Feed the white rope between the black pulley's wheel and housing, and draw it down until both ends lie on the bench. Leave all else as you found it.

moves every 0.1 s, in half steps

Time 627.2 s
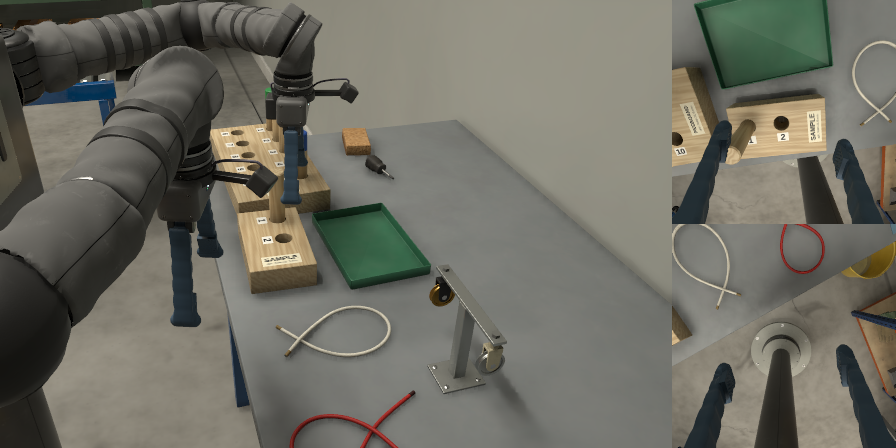C533 R459626406500600500496500400124e446570324 L485635492500600500496500400124e435584557

L500500500500500500460
L501492493500496500460
L502478484501490497460
L506456467502478495460
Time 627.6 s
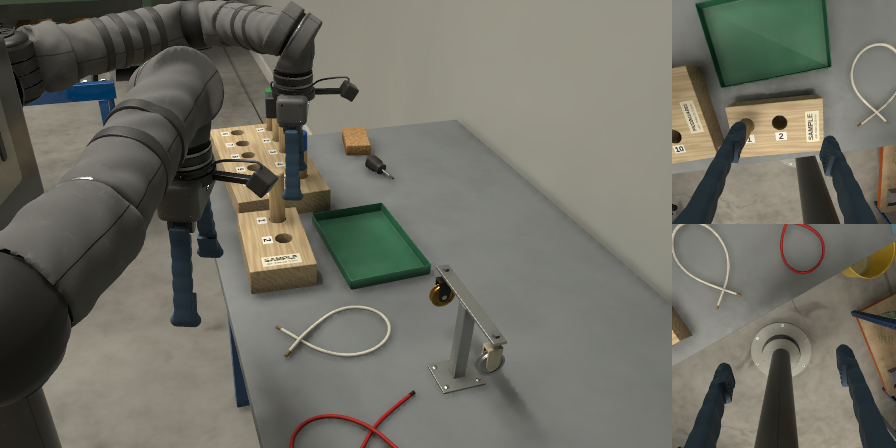C533 R459626406500600500496500400124e446570324 L486634491501600500499500400084e435583557

L508434451503468492460
L511418437505458491460
L513412430506454489460
L514424428506450489460
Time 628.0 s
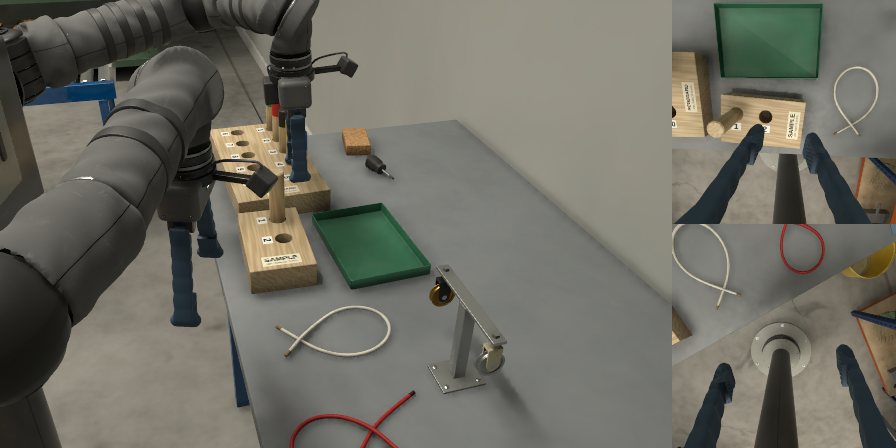C533 R459626406500600500496500400124e446570324 L487622482505600504520503402044e440572550

L513446426506450489475
L512484428506448489500e533454431
L512522428506448489500
L513562430506448489500
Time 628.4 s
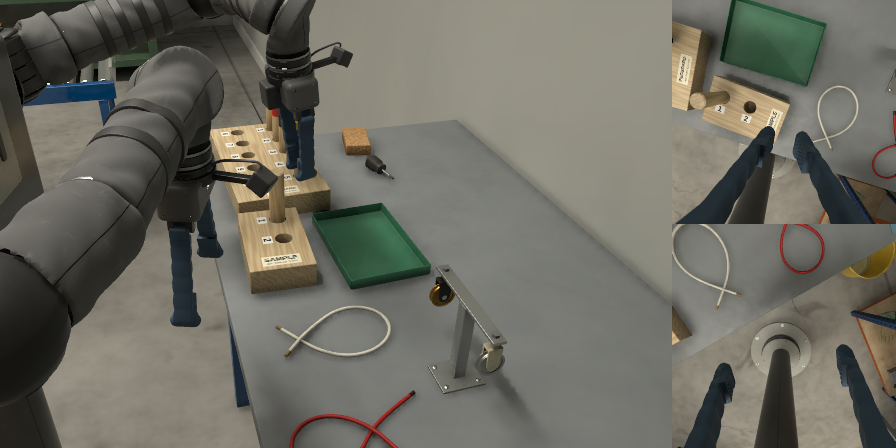C533 R459626406500600500496500400124e446570324 L490619471509599509546504411024e445563540

L511594431506450487500
L512616433506450487500
L510626434506450487500e542548427
L510630434504450488500
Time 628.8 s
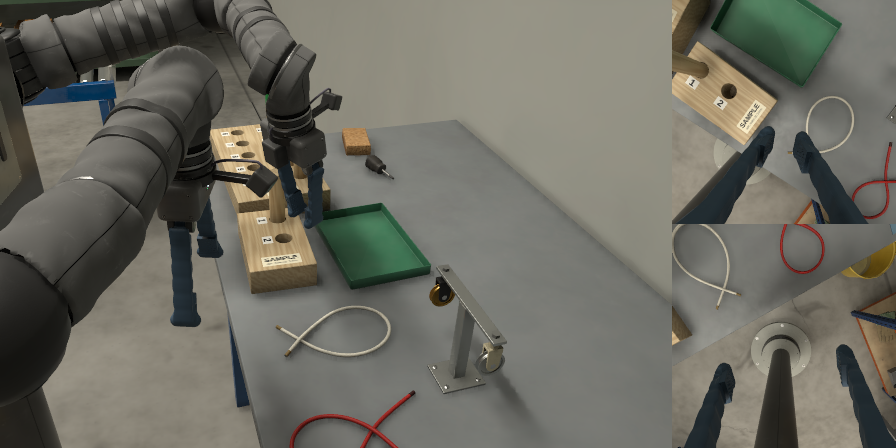C533 R459626406500600500496500400124e446570324 L492636461511598516569504427024e451567529

L510632434504450488500
L510630434504454488500
L511626435504460490500
L508614441503472492500e523566424
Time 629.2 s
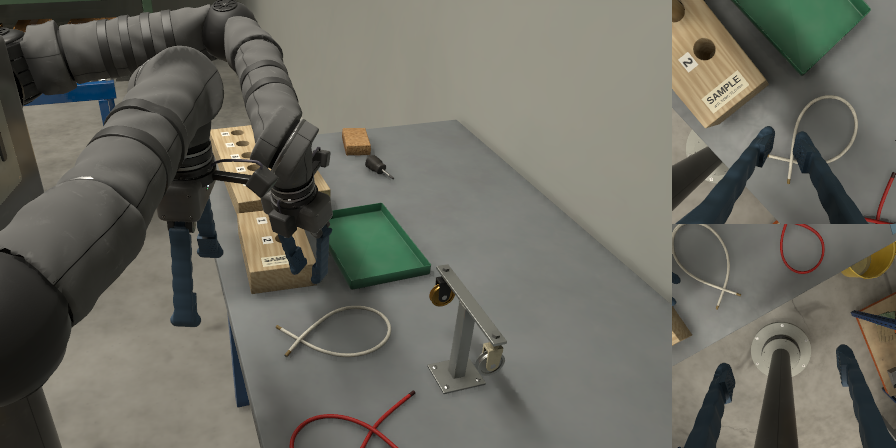C533 R459626406500600500496500400124e446570324 L493656451512597522584502446024e457575515

L508598449
L505578459
L505558470
L503538480
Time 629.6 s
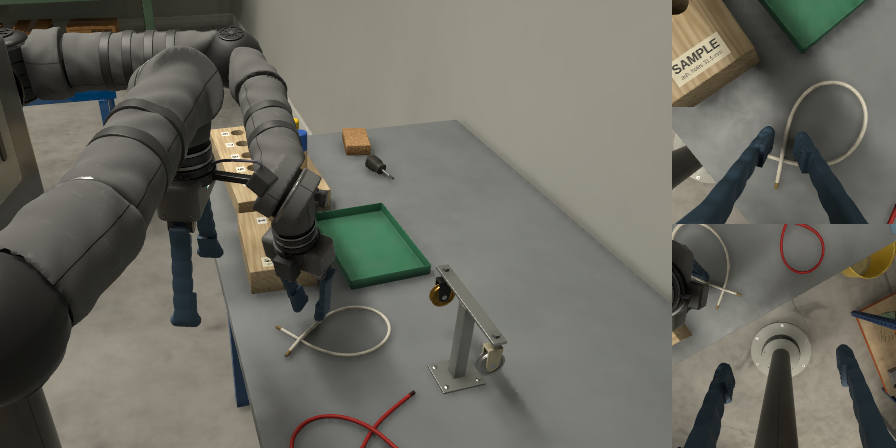C533 R459626406500600500496500400124e446570324 L494667445512597523587501450024e460584506

hold
L500508496497500499500
hold
hold
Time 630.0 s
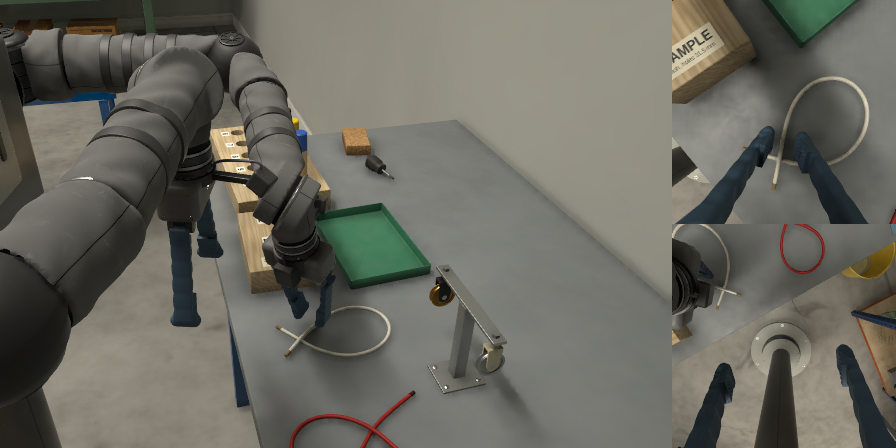C533 R459626406500600500496500400124e446570324 L494669443513597522587500450024e460586505

hold
L500512500500504500500
L500524500500506500500
L501534502500510500500
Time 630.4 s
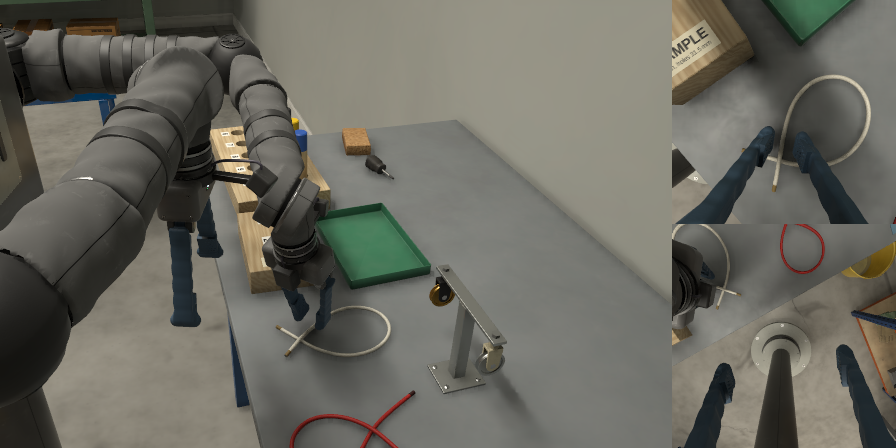C533 R459626406500600500496500400124e446570324 L495671443513597522586500449024e460587505

L499534503500510500500
L499530503
L500524500
hold
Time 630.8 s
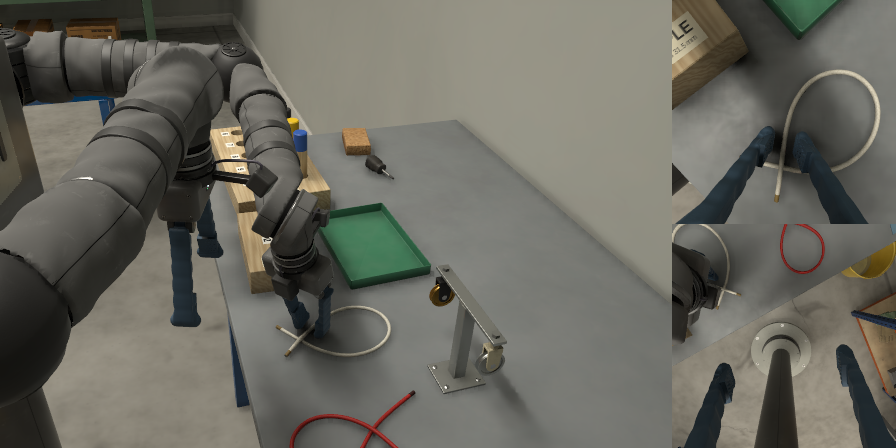C533 R459626406500600500496500400124e446570324 L494675444514597521584500446024e460590506

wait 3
L500506500500500500490
L500506500500500500490
L500504500500500500490
hold
hold
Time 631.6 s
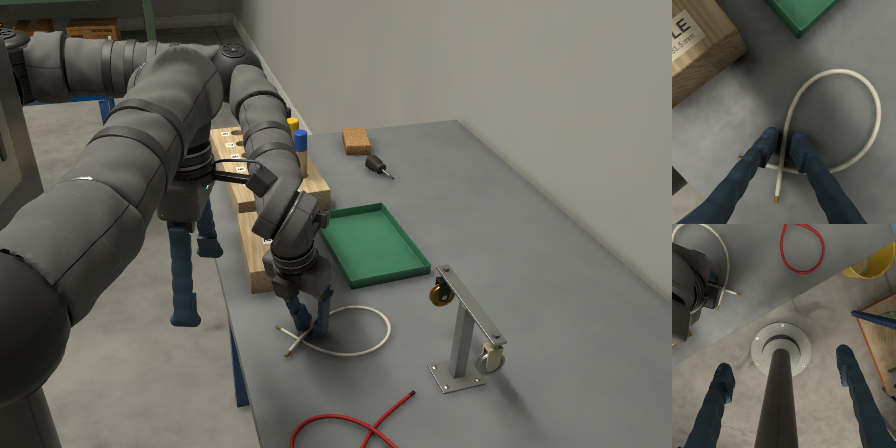C533 R459626406500600500496500400124e446570324 L495676444514597521584500445015e460590506

L500504500500500500493
L500504500500500500493
L500502500500500500495
hold
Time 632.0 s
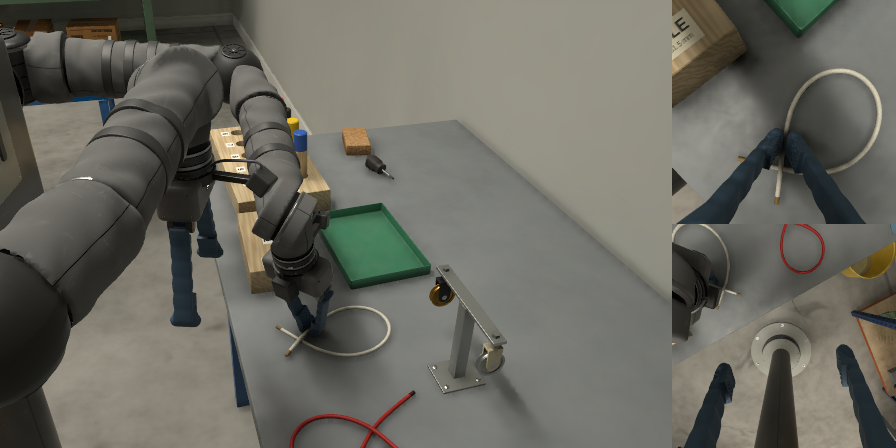C533 R459626406500600500496500400124e446570324 L495676444514597521584500445005e460591506

hold
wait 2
R500500500500500500460 L507482501497502497500
R500500500500500500460 L514462503494504496500
R500500500500500500460 L527434504490508491500
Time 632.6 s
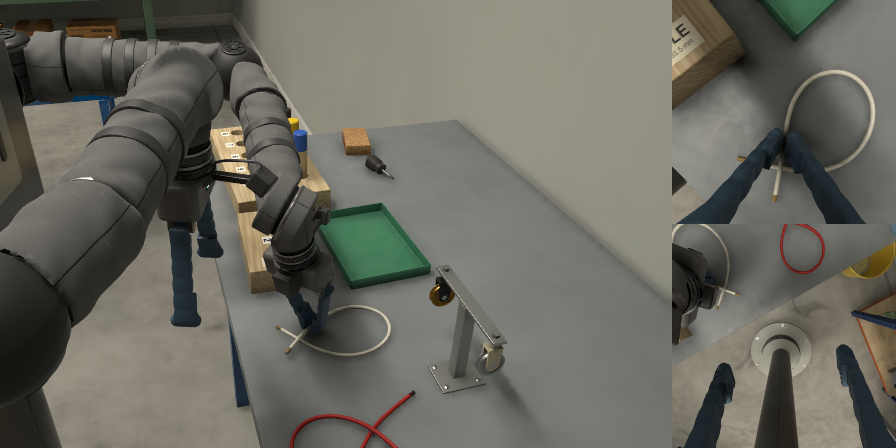C533 R459626406500600500496500400124e446570324 L495675444515597520583499445004e459590507

L539416506487510488500
R500500500500500500469 L555414508481512484500
R503500501 L571422510475514480500
R520506507504498494500 L587438513470518478500
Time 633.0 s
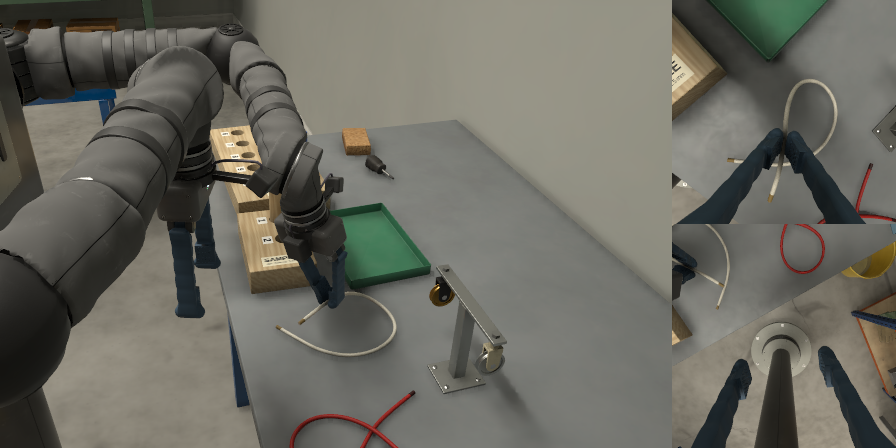C533 R460626406500600500496500400084e446570324 L504661445524597508579485440004e458585515

R543512517507496486500 L601452515465520473500
R577522530514494475500 L610462516465522471500
R604530540517492467500 L613466519464522469500
R625536549523490461500 L615466518461524468500
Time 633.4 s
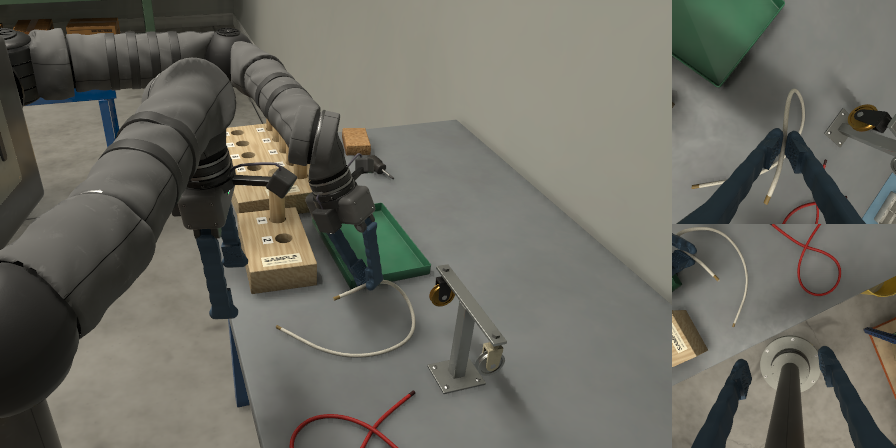C533 R471629410511599507499507400080e446572324 L520655447537592488568464436004e454590526

R637538553525490455500 L615466518461524468500
R643538555527490455500 L618468520461522468500
R645538556526490453500e508574503 L619470517464522469500
R645538556526490453500 L618474515467520470500
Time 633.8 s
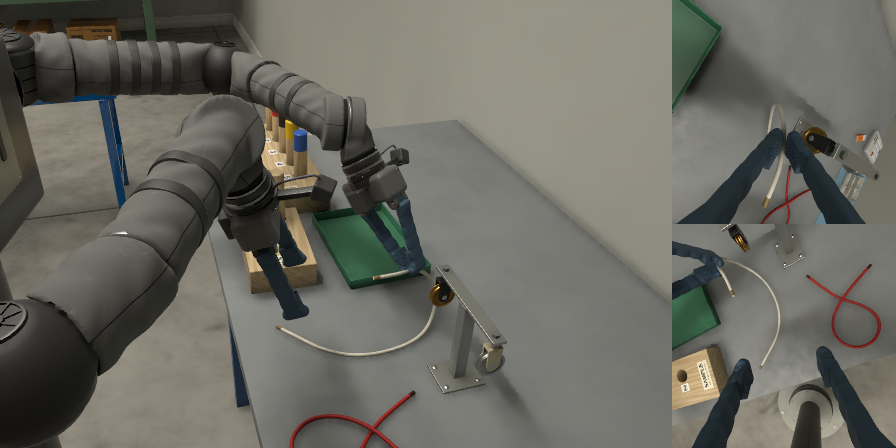C533 R492635419532592521508520402080e448580325 L538650450548581466553442438004e451598534

R645538556526490453500 L618478511467518472500
R642536553526490453500 L619484506471516475500
R635534551526490453500 L617490502474514478500
R619530545524490458500 L610496499477512481500
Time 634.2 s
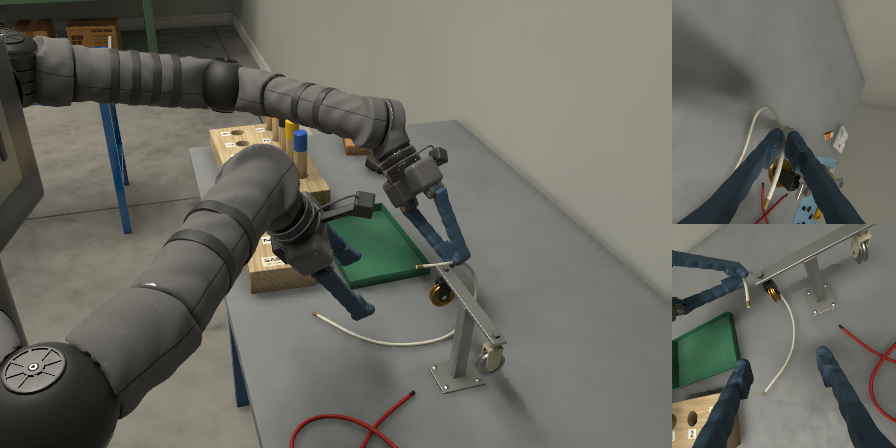C533 R514641427550579535519529406080e449593327 L556647451552569450540428443004e451605530

R602526539520492464500 L598498497481508484500
R578520529515494473500 L577500497486506486500
R556514521511496480500 L555502497490504491500
R533508513507496486500 L533502496
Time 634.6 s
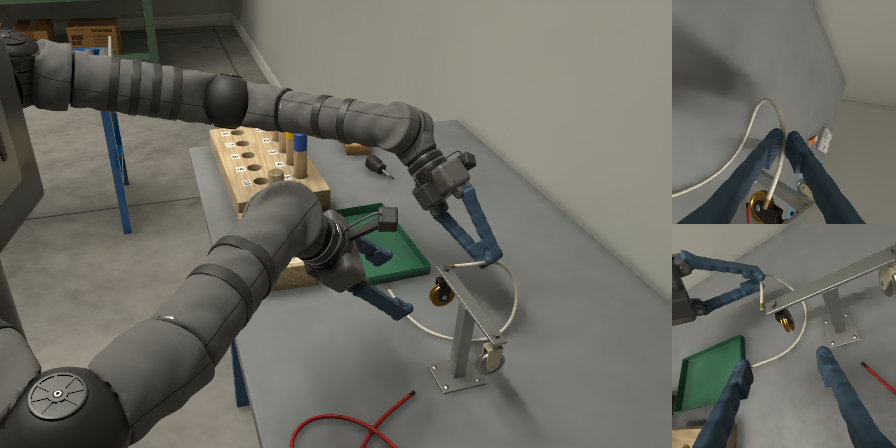C533 R525644432559569543526534410080e449601330 L567647451555561443533422447004e454608520

hold
L507502497499500498500
L502500499
hold
hold
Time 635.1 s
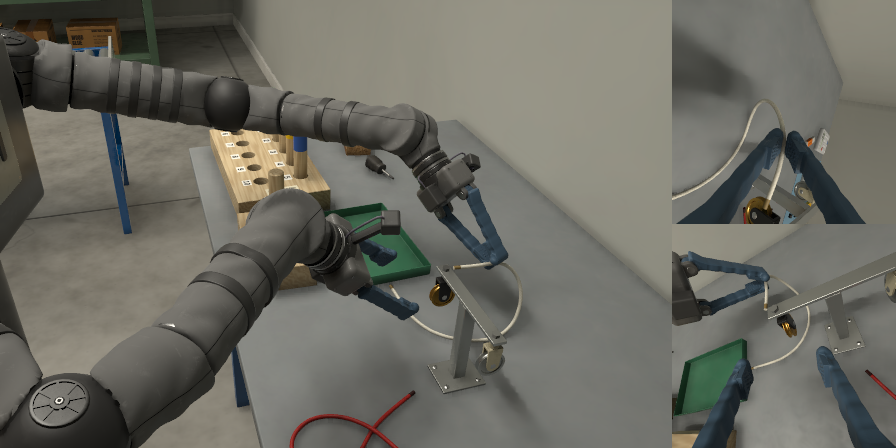C533 R527644433560567544528534410080e449603330 L569647451555560442532421448004e454609518

R500500500500500500460 L500502489495494498500
R500500500500500500460 L500504478490488496500
R500500500500500500460 L501506470487482494500
R500500500500500500460 L497506467487482494500
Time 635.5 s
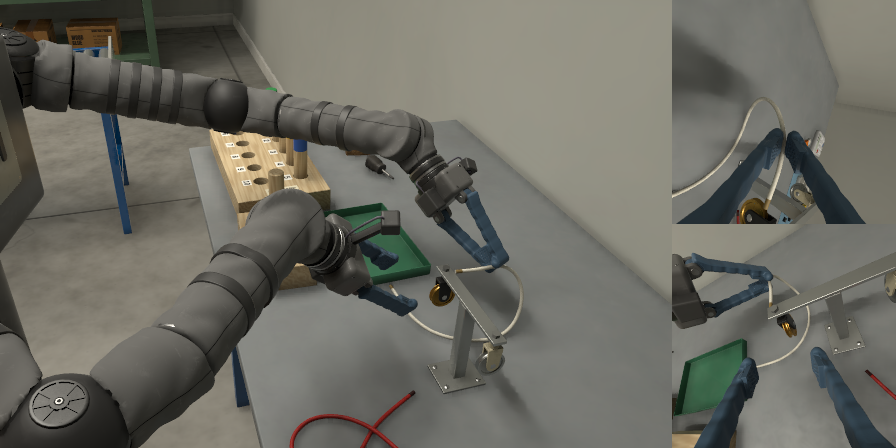C533 R527644433560566544528534410054e449603330 L569648449559557443533419452004e454610519

R500500500500500500477 L491502471490486496500
L483500479
L477500486
R503502501 L473500491
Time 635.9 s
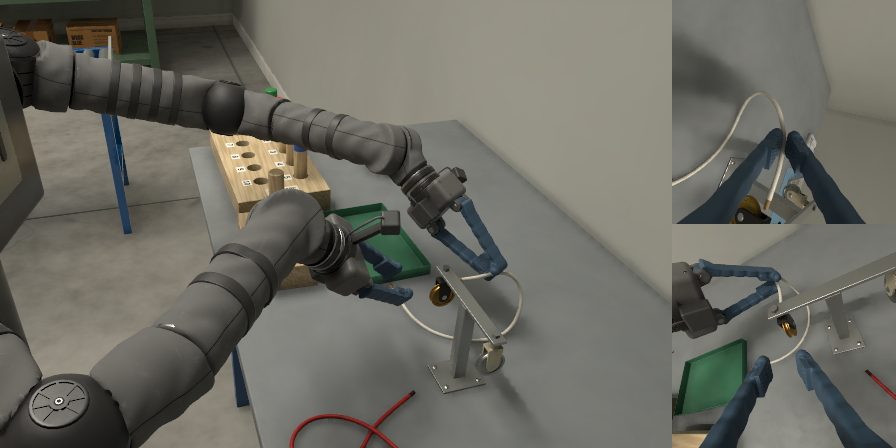C533 R527644433560566544528534410031e449603330 L567648445563554444534416458004e452612521

R512508504 L471502492
R525518507500502500500 L470500490
R533524508 L468500491e491496527
R540524508 L466500490
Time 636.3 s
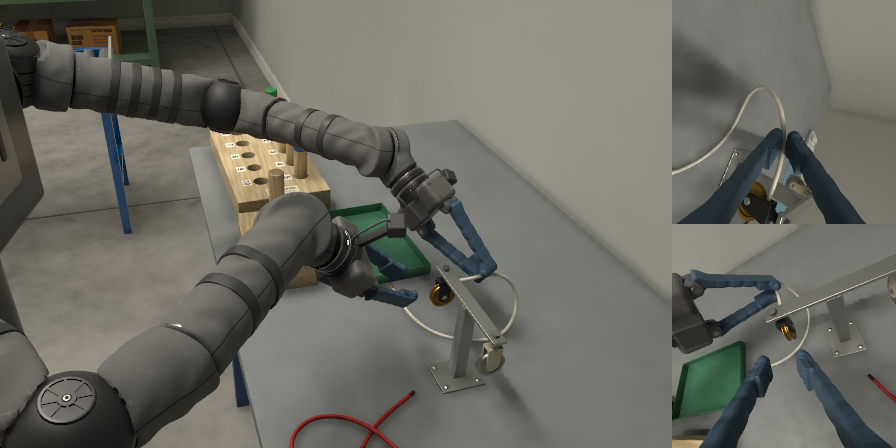C533 R529646433561566544528534410031e450604332 L563648444564553444534416458004e451612525

R538518509 L463500489
R536512509 L461500490
R532508509 L461500488
R529504508 L463502489
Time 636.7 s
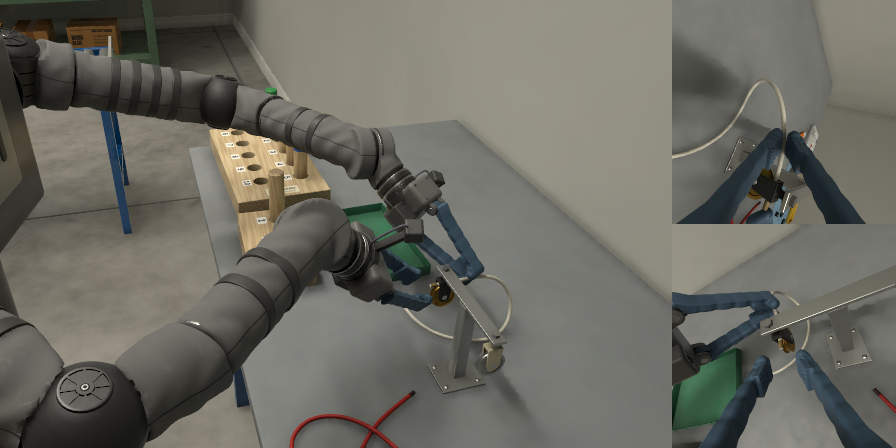C533 R535649435561567544527534410031e451605335 L557648442564553444534416458004e449612529

R521500504 L474502493
hold
hold
R501500502
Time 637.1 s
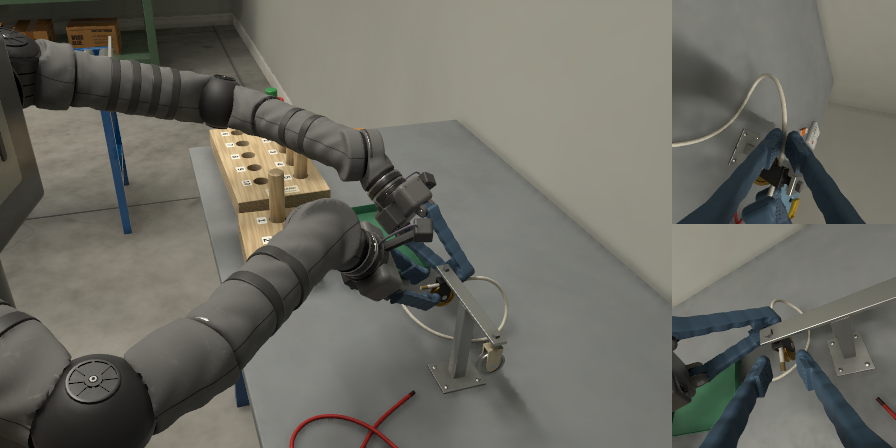C533 R538649435561566544527534410031e452605337 L554648441563554444534416458004e448613531

hold
hold
hold
R500500500500500500470
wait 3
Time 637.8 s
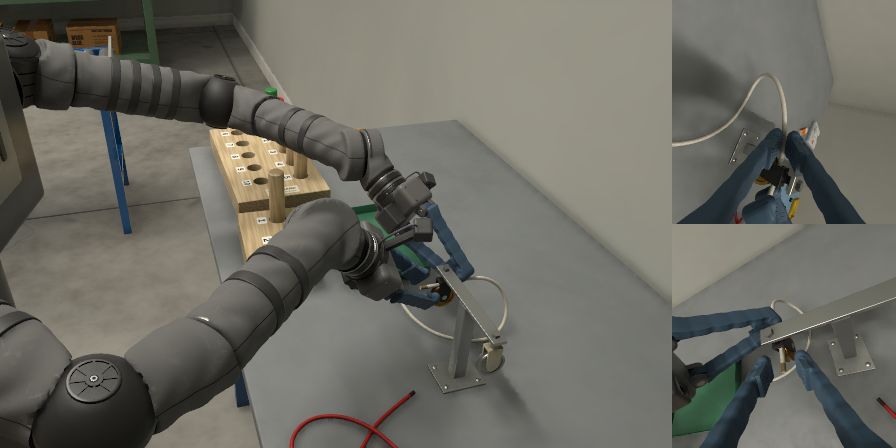C533 R538649436561566543527534410028e452605337 L554648441563554444534416458004e448613531

hold
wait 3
L500500500500500500536
hold
hold
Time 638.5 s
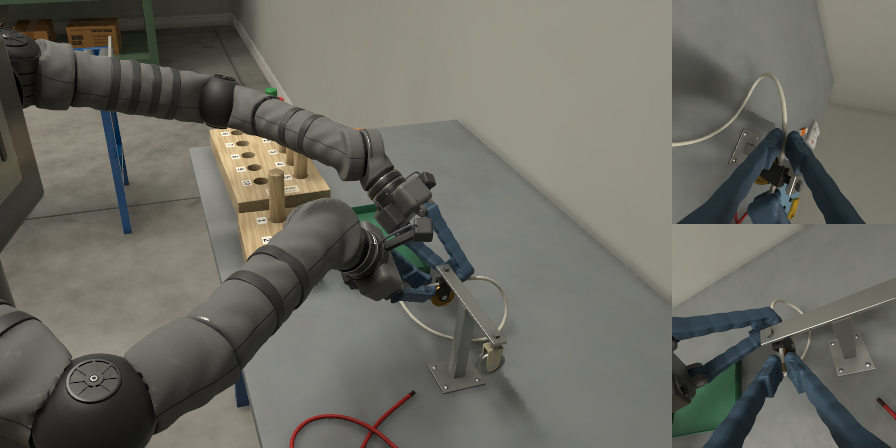C533 R538649436561566543527534410004e452605337 L554648441563554444534416458004e448613531

hold
hold
hold
R490502497 L494494507
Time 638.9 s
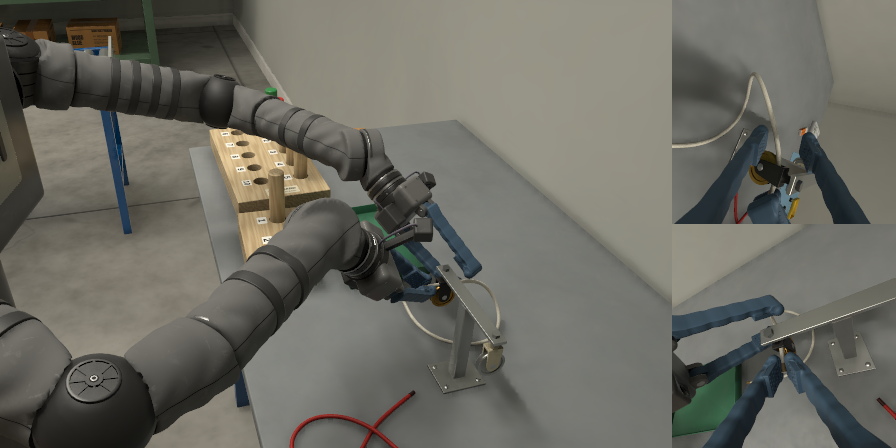C533 R538649436561566543527534410004e452605337 L554648441563554444534416458040e448613531

R473504491 L485484517
R454508486e481512469 L477470533
R434512481498500501500e477512460 L473456550
R421522476493498503500e477508458 L475446562
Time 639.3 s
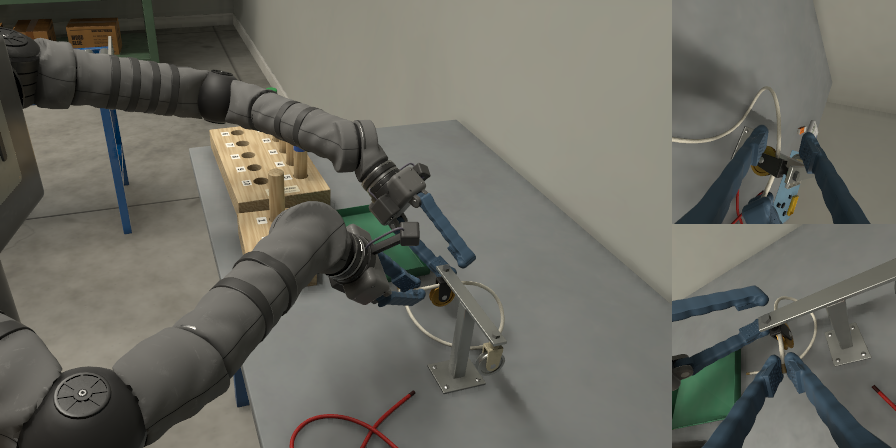C533 R532650434561566543527534410004e450606334 L551645445564553444534416458040e446611536

R412534475483498505500 L484442569
R409550472475498508500 L494438571
R406562471468496511500 L501438573
R406568469464496512500 L506438573
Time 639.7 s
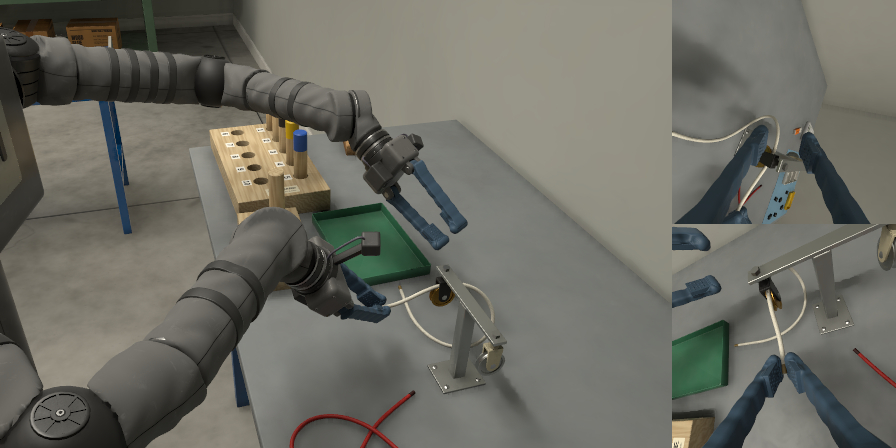C533 R521655430559571538527527408004e448606329 L549637454564553444534416458040e443607544

R406570469460496514500 L504444569
R409568472462496513500 L504450559
R418562473464496512500 L503460546
R428554477471498509500 L504474531
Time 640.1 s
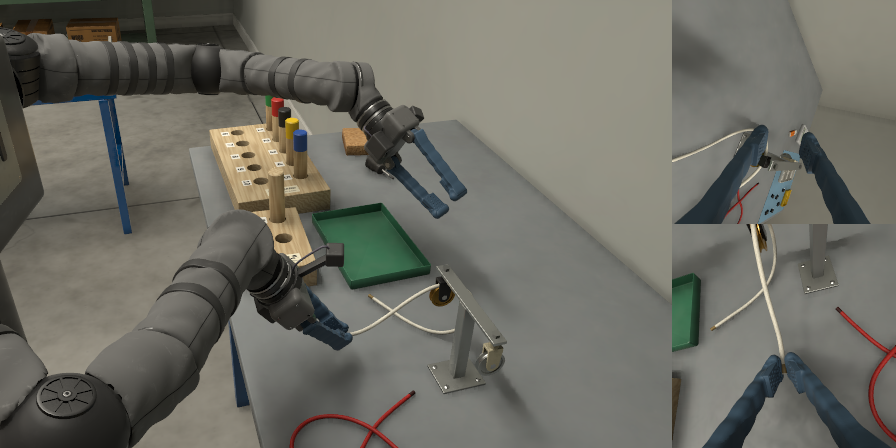C533 R505666425553581523529509405004e449603330 L550627465563553444534416458040e440603549

R443546482479498506500 L503486518
R455538486487500505500
R468532489
R476524494 L500498500
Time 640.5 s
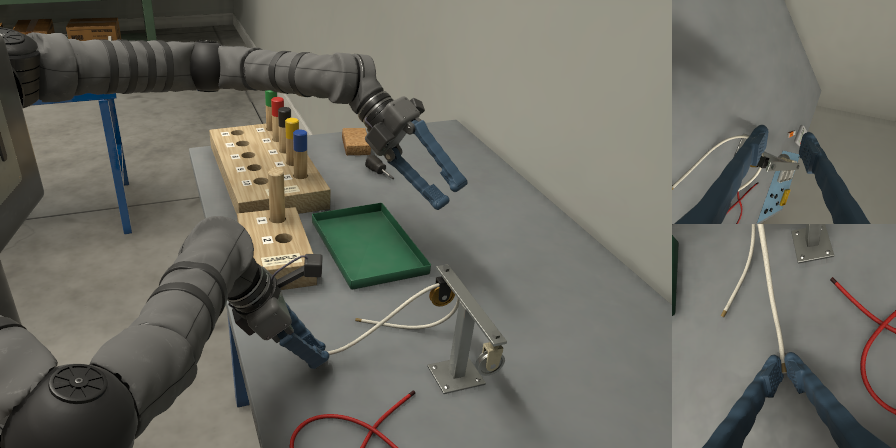C533 R497673422551585516529500404004e450602331 L550626467563554444534416458040e440602550

R486514497
hold
hold
hold
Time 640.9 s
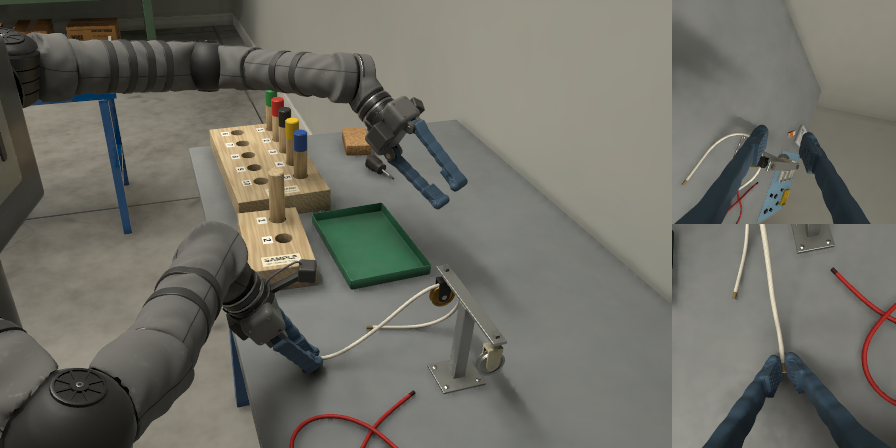C533 R495675422551585515529500404004e450603331 L550625467563554444534416458040e440602550

R500500500500500500540
R500500500500500500540
R500500500500500500540
R500500500500500500540
R500500500500500500540
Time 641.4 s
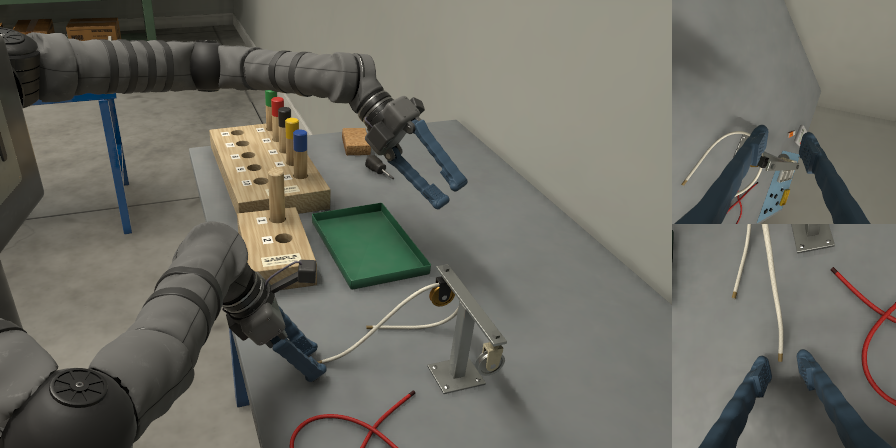C533 R495675422551585515529500404044e450603331 L550625467563554444534416458040e440602550

R500500500500500500527
hold
hold
hold
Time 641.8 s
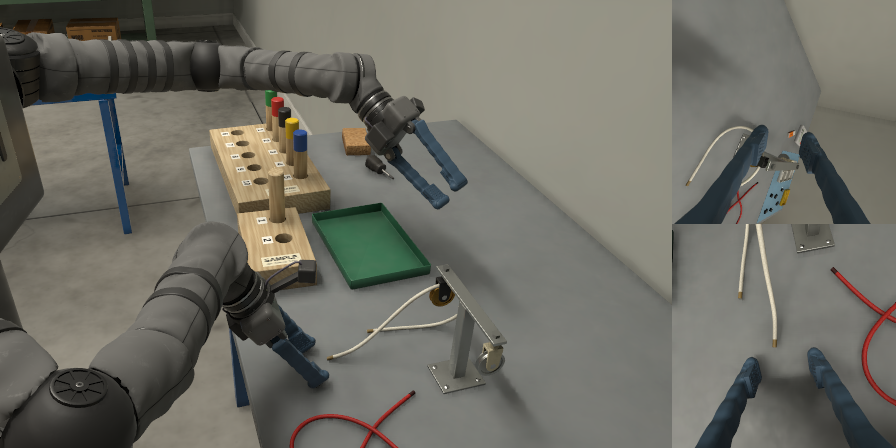C533 R495675422551585515529500404060e450603331 L550625467563554444534416458040e440602550

hold
R500498500
R499484498
R497466497
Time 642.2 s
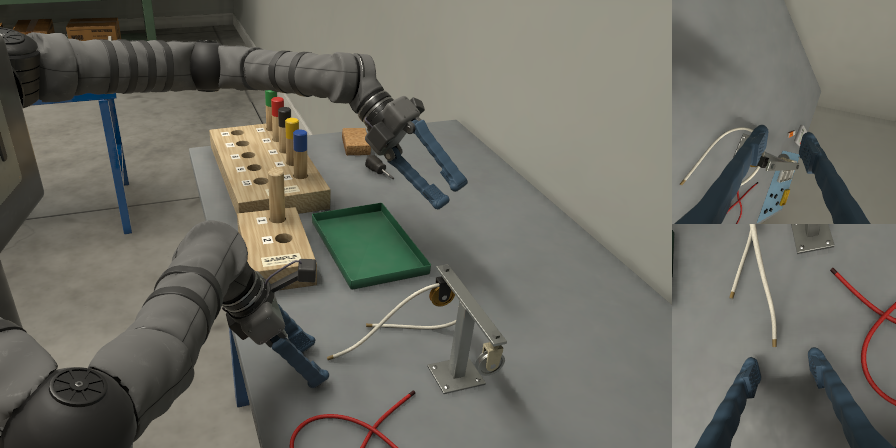C533 R495674422551585515529500404060e450603331 L550625467563554444534416458040e440602550

R495438493
R493418488e497456482
R493402471
R492398454
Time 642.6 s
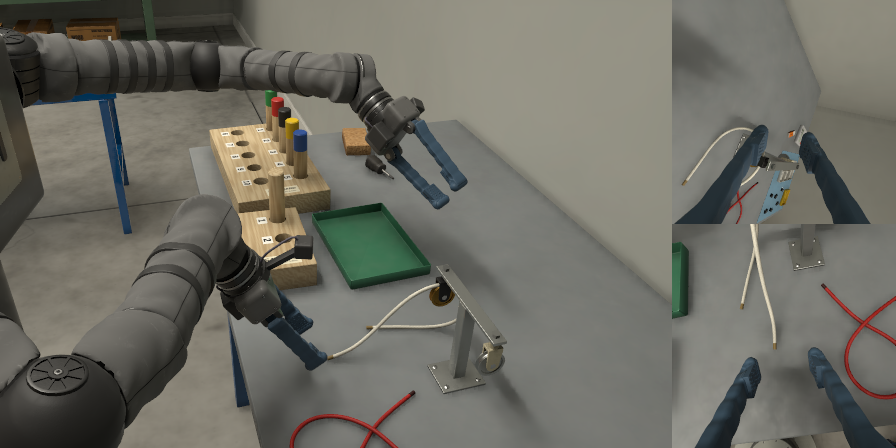C533 R494661419551585516529500404060e449597328 L550625467563554444534416458040e440602550

R492402443
R493410440
R495422446
R496436452
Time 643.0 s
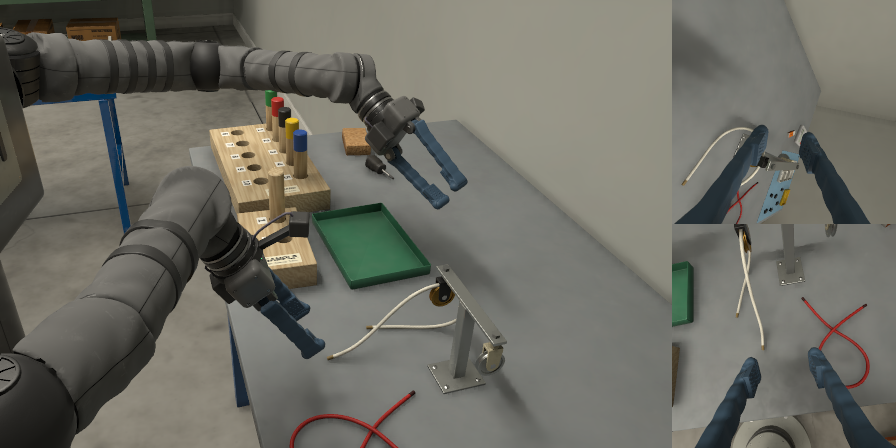C533 R493648411551585516529500404060e444588319 L550625467563553444534416458040e440602550

R496452463
R498466473
R498480484
hold
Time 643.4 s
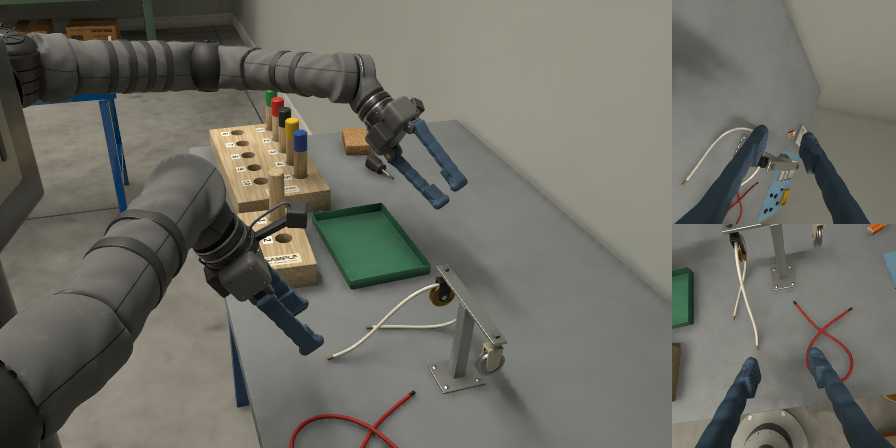C533 R493643406551585516529500404060e441584315 L550625467563554444534416458040e440602550

hold
R500498500
hold
hold
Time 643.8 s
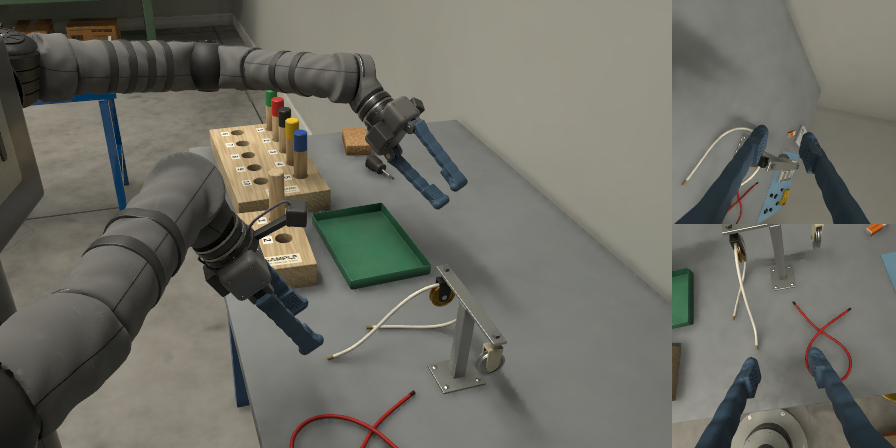C533 R493642406551585515529500404060e441584315 L550625467563554444534416458040e440602550

hold
hold
hold
hold
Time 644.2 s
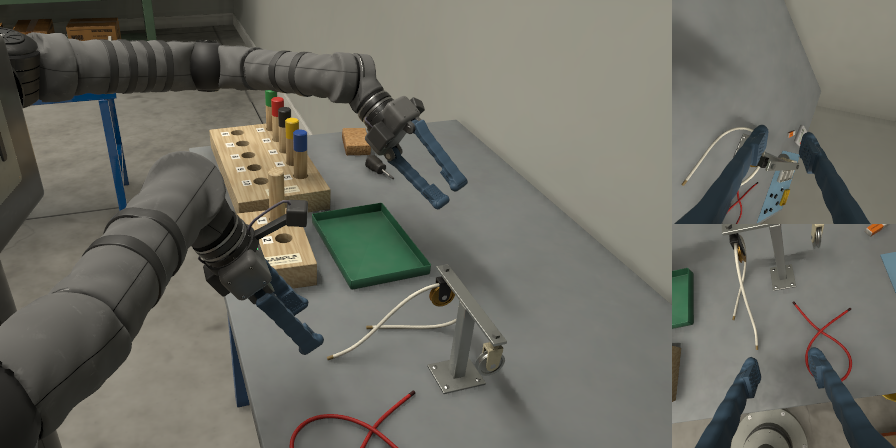C533 R493642406551585515529500404060e441584315 L550625467563554444534416458040e440602550

done
